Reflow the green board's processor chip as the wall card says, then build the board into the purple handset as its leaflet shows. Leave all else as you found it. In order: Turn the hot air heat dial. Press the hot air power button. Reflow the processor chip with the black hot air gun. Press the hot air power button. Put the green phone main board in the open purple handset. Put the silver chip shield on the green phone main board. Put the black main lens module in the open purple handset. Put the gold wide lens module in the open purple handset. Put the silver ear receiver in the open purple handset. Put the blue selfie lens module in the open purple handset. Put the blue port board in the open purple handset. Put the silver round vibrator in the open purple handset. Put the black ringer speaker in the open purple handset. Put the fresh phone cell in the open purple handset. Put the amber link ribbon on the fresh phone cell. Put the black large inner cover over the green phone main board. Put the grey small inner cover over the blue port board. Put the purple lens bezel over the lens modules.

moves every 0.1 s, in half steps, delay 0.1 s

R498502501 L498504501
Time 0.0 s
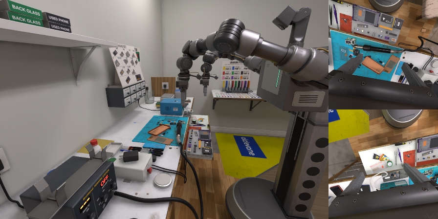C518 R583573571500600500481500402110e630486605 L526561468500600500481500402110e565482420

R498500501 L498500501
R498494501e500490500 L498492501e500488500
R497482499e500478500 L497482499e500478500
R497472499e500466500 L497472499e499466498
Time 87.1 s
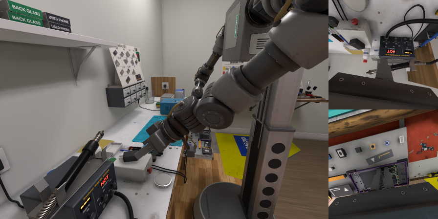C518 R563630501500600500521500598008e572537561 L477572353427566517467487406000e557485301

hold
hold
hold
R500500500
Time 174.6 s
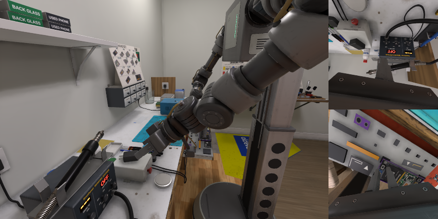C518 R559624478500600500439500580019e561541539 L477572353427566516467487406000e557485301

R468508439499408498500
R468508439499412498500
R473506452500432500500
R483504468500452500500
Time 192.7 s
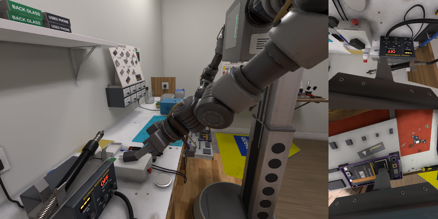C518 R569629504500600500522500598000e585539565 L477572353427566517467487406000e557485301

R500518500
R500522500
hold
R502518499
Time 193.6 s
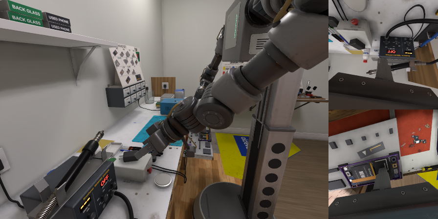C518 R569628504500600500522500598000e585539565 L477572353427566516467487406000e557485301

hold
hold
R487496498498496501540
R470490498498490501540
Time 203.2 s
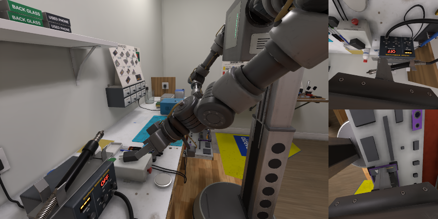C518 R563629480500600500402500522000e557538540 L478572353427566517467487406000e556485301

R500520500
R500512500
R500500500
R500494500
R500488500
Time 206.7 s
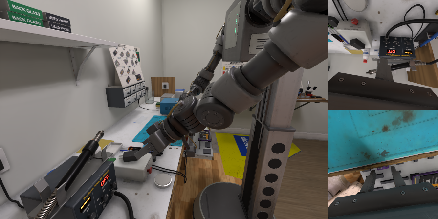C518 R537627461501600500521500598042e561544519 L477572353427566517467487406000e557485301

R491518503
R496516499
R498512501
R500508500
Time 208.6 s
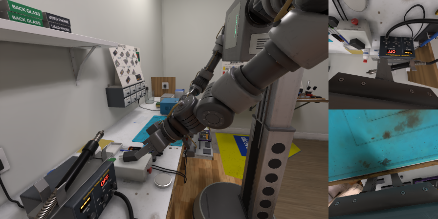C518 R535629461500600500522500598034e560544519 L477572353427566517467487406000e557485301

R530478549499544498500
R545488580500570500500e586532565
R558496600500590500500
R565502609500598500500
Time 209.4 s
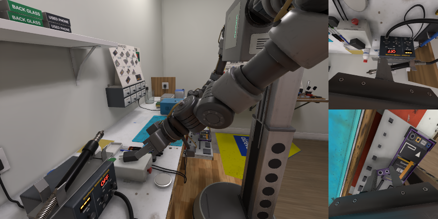C518 R554624494500600499596500529034e600550545 L477572353427566517467487406000e557485301

R557510597503576501500
R543512576500552500500
R529514553500530500500
R516510528500514500500
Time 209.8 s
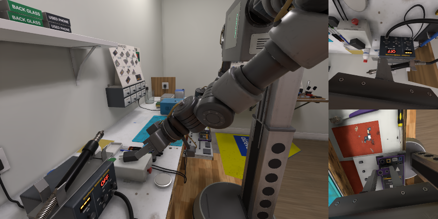C518 R565626512500600500598500482034e615546556 L477572353427566517467487406000e557485301

hold
R500502500
hold
hold
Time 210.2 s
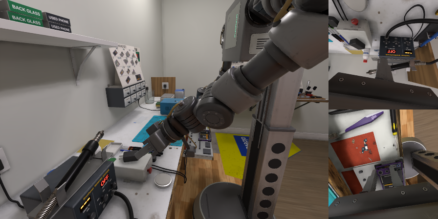C518 R566627514500600500598500478034e616545557 L477572353427566517467487406000e557485301

hold
hold
R502510499
R503516501
R503518501
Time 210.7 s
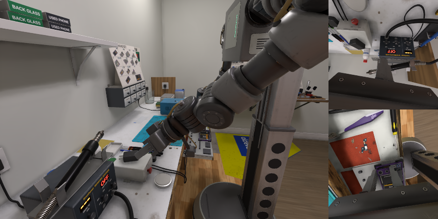C518 R566628514500600500598500478034e615545558 L477572353427566517467487406000e557485301

R500514500
R500508500
hold
hold
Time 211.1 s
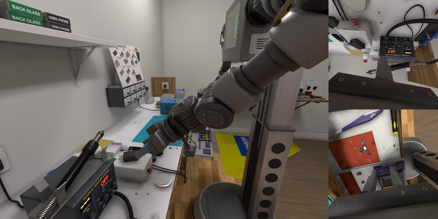C518 R566629514500600500598500478034e615545558 L477572353427566517467487406000e557485301

R500504500500500500510
R500504500500500500506
hold
hold
hold
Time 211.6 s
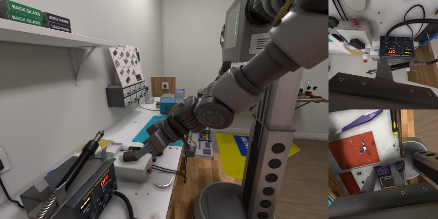C518 R566629514500600500598500478040e615545558 L477572353427566517467487406000e557485301

R500500500
R500498500
R499490498
R499486498
R500488500
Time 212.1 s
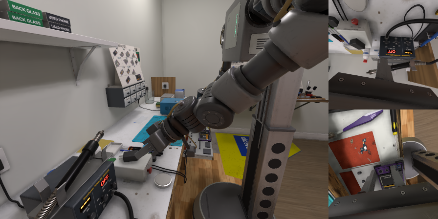C518 R566627514500600500598500478040e616545558 L477572353427566517467487406000e557485301

hold
hold
R500502500
hold
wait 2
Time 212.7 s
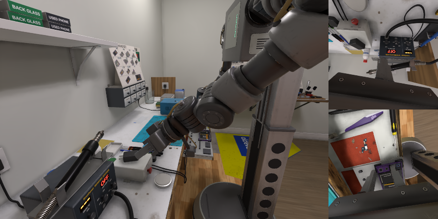C518 R566626514500600500598500478040e616545557 L477572353427566517467487406000e557485301

R502504499500500500460
R502506499
R499506498
R499506498
R499506498
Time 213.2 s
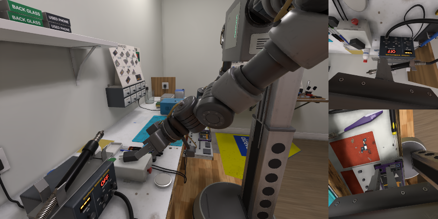C518 R566627513500600500598500478003e616545557 L477572353427566516467487406000e557485301

R501506497
R499508498
R500512500
R501514502
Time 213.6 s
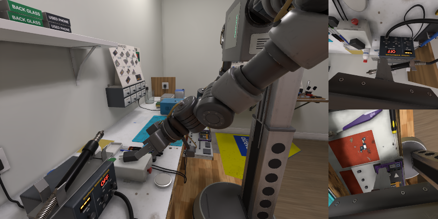C518 R566628513500600500598500478000e615545557 L477572353427566517467487406000e557485301

R500512500
R500512500
R500516500
R500520500
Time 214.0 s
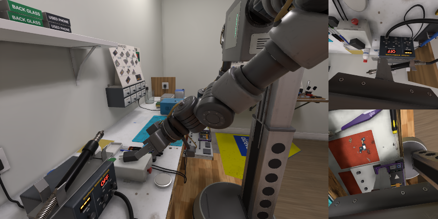C518 R566629513500600500598500478000e615545558 L477572352427566517467487406000e556485301

R500522500
hold
R499520498
R499510498
R499500498
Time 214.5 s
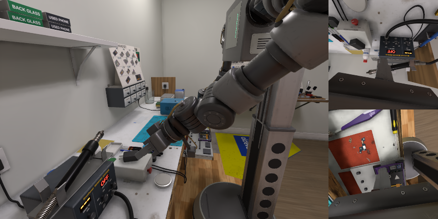C518 R566629513499600501598501478000e615545558 L478572352427566517467487406000e556485301

R499492498
R500488500
hold
R500498500
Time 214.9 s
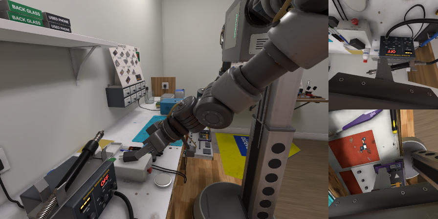C518 R566628513500600500598500478000e616545557 L477572353427566516467487406000e557485301

hold
hold
hold
R502484499500500500540 L500502500500500500540
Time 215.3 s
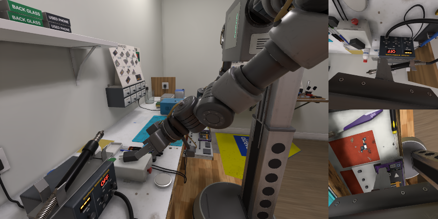C518 R566627513500600500598500478000e616545557 L477572353427566516467487406000e557485301

R501466497500500500540 L500502500500500500540
R502464493500500500540 L500502500500500500540
R500472489500500500540e491512475 L500502500500500500540
R500478487500500500540e466506495 L500502500500500500540
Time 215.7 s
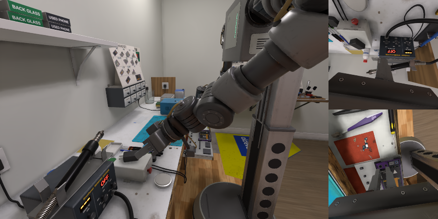C518 R567621512500600500598500478029e616547553 L477572353427566516467487406000e556485301

R495478485500500500540e437496520 L500502500500500500540
R492478482498500501540e395476551 L500502500500500500540
R499480490499500498535e370458571 L500502500500500500540
R508480497e377456560 L501504502500500500540
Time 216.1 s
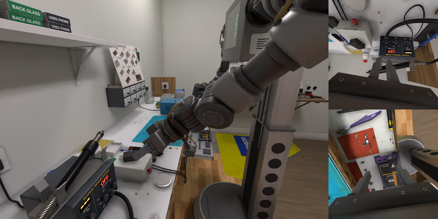C518 R565616508498600499598502478087e599543562 L477572352427566517467487406032e557485301

R508478493e387460533 L501502502500500500540
R506468475e366456511
R503462467e342446491
R503458465e337442470 L499504498
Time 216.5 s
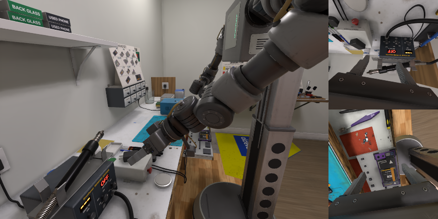C518 R567610505499600499598501478100e573534565 L478572353427566516467487406079e557485301

R504462469e355444453
R503466473e380448447
R504474480501502497500e413462450
R503486490e454478471
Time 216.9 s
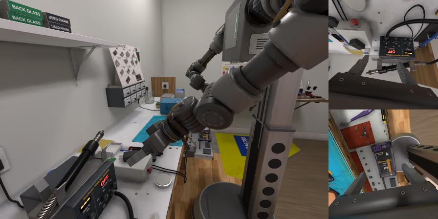C518 R567602499499600499598501478100e549525556 L477573353427566517467487406079e557485301

R503498497501500497500
hold
hold
hold
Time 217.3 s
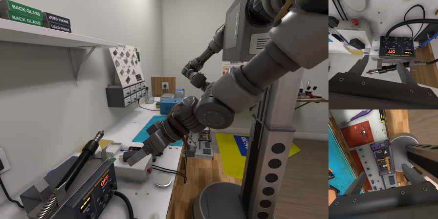C518 R567601498500600500598500478100e547524554 L477572353427566517467487406079e557485301

hold
hold
hold
hold
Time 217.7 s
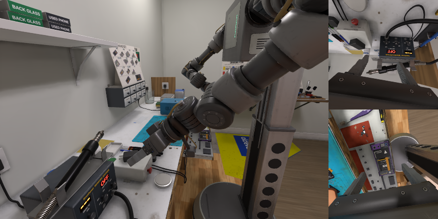C518 R567601498500600500598500478100e547524554 L477572353427566517467487406079e557485301

hold
hold
hold
hold
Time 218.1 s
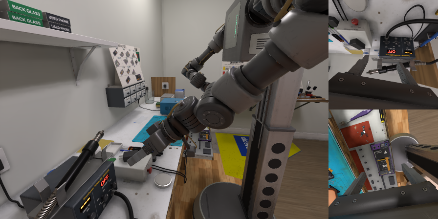C518 R567601498500600500598500478100e547524554 L477572353427566517467487406079e557485301

done
